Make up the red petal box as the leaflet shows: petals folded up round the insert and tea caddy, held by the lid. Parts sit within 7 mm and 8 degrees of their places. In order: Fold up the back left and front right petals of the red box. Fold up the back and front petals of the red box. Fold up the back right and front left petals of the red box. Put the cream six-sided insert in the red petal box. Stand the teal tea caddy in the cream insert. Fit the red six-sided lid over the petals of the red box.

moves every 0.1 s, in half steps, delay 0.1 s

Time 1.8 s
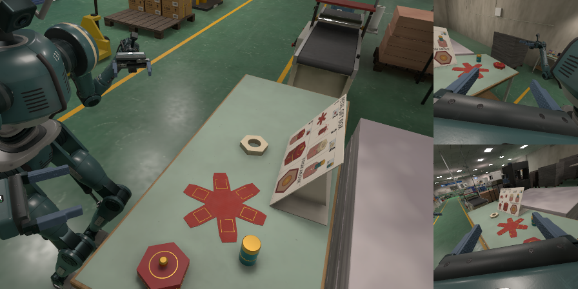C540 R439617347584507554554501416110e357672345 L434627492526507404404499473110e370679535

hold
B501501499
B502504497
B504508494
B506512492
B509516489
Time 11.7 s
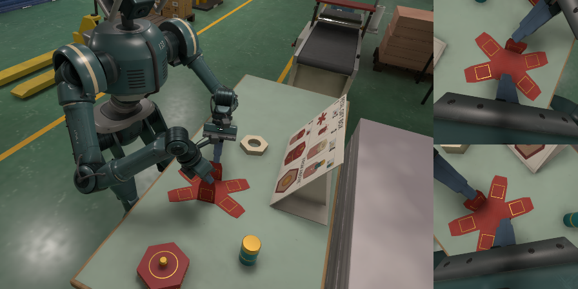C540 R510671407546587520563484424000e423665397 L514671429495587451401502515000e525665518

R496508483 L498508494
R496508490
L498506501
R499500498 L501502507
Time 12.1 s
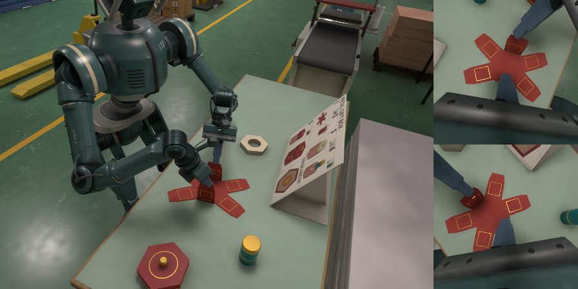C540 R509671404546587520563484424000e422664396 L514671428495587451401502515000e524664517

R496490495 L503498516
R492480475e502492493 L511486531501502502500e506502519
R482476455502504496500 L520476544497506500500
R465490456505514490500 L538488538489516499500
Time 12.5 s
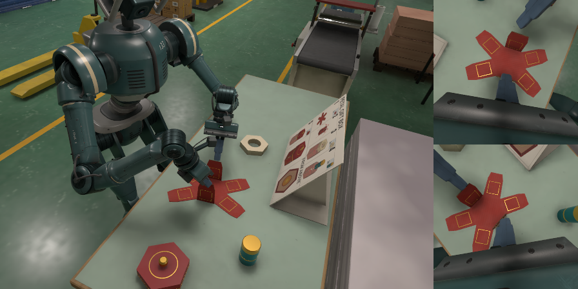C540 R508668401545587520563485424000e422663395 L515669432494587451401502516000e525665519

R448510471508524485500 L552508526482524500500
R443524486510528481500 L558522518477528501500
R441530493511530480500e401544541 L559526513477530501500
R443534499511530480500e401544557 L559528507477530501500
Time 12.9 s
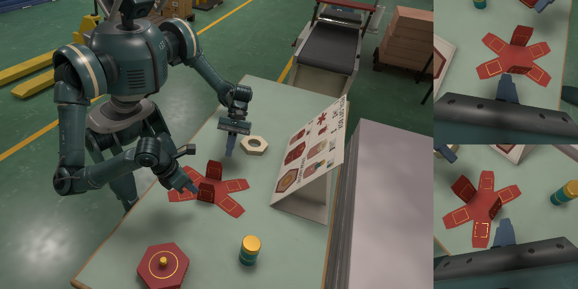C540 R499669395556581517550483415000e407668396 L524670437486581443405504530000e528665532

R444536506510530481500e402540567 L555532500477530501500
R444540514510530481500e401534581 L555536490477530501500
R444544524510530481500e402530598 L553540478477528501500
R447550533509530479500e405524617 L551544467477528501500
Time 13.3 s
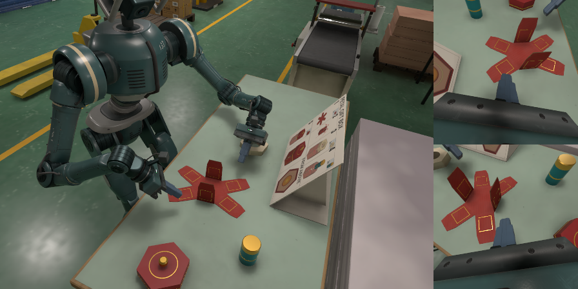C540 R486678397572569508525485404000e386676410 L538678437469569435415510551000e527666538

R446552539507528481500e410514628 L545546461477530501500
R454544535507524483500e428500618 L541540465482526500500
R464534529505520488500 L532532473486520502500
R480520517 L518520484493510501500
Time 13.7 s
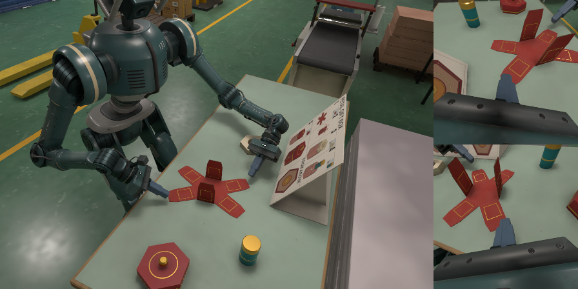C540 R476687404581558496504488401000e368679435 L547687429455559433426517565000e528664528

hold
R500500500500500500500
hold
R500502500500502500500 L498504501
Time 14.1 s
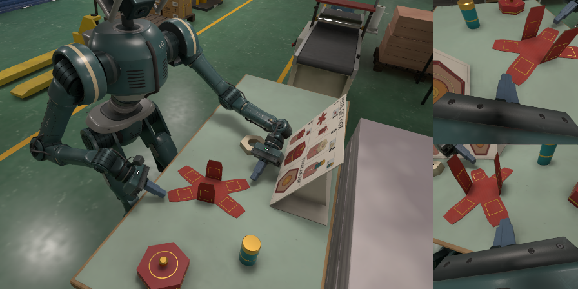C540 R474688406582557494500489401000e365678442 L548688428452557433428518567000e529663524

R503510500497508500500 L497512500
R507518502496514501500 L494520500500498497500
R508518503497512500500 L493522498
R508514503 L493516498
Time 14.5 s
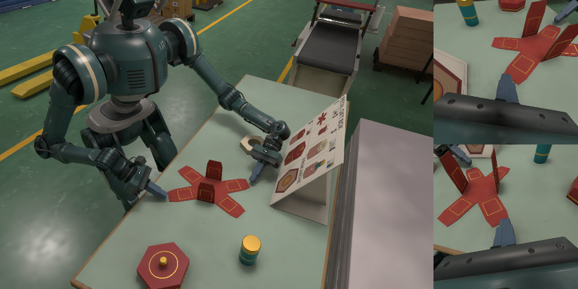C540 R475691406581557487494487401000e366679447 L547691428454558433427519566000e528663524

R510510502 L489510496
R514504504 L483504496
R518504506 L485504495
R517502504 L488502495
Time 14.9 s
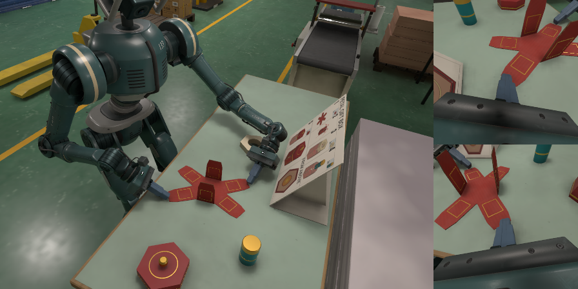C540 R477692407582556486492487401000e368680449 L545692427454558432427519566000e527665525

R514492501501498502500 L487492498
R516480497500494500500 L484480503500498503500
R527472485498484501500 L479472521504488505500
R535472473500474506500 L469474540508480503500e483524560
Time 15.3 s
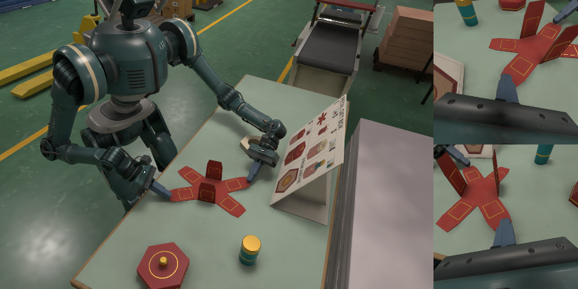C540 R478690406581558488495486401000e370681447 L545690429457558431425519564000e527665527

R543474468498466507500 L463480548511476504500
R548478469498464507500 L458484547510472505500
R551482474498464507500 L457486542508472503500
R553484478497462505500 L455488539507472505500
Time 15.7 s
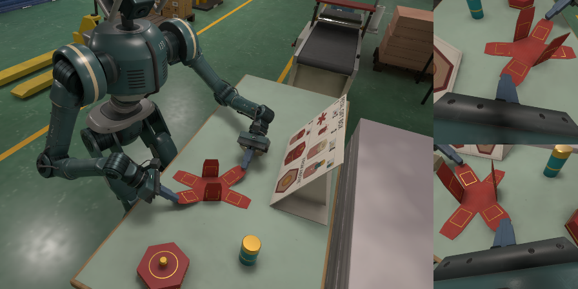C540 R486685398578563505519484403000e378680425 L539685440470564429414515549000e524669541

R555486484497462505500 L454488535508472506500
R557486490497462505500 L452490531508470506500
R558486497498464507500e582478448 L450488525510470505500e470516526
R558484503497466508500e584476456 L448486516511472506500
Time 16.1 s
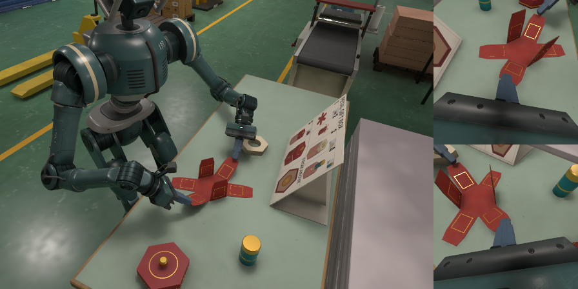C540 R497681394571567522544482412000e391676407 L531682448485568428405510530000e519671553

R554476519493472514500e584474462 L455476497515480505500
R544470533490482519500e579472469 L462470477522490504500
R535470546488492523500e572476480 L469468458527500503500
R525476553488502526500 L474472449527506501500
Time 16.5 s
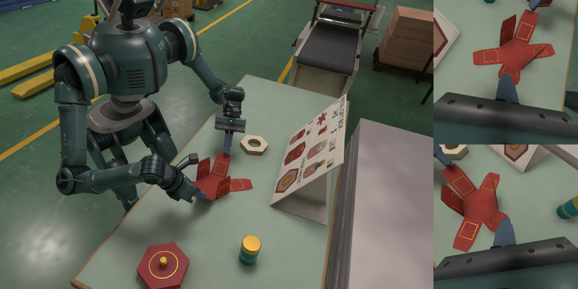C540 R506675397559576528560482422000e408670399 L523676447492576436402505519000e518672549

R522484555488506526500 L478482445528508499500
R519490552490504522500 L478490445526508499500
R517496547493502514500 L482498452516506500500
R513502536 L487504464
